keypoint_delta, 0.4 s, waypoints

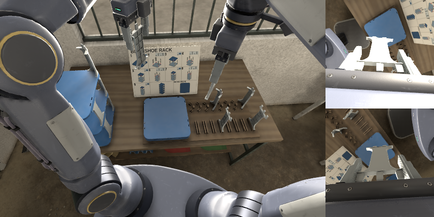R 152 293 317, 0 100 0, -50 0 -86, 74. L -77 290 447, 0 100 0, 50 0 87, 74. Base. Camera 834, 0 84 54, 100 0 0

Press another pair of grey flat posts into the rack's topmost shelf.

R500500500495499491505500508 L500500499496499493505499509 B498576640
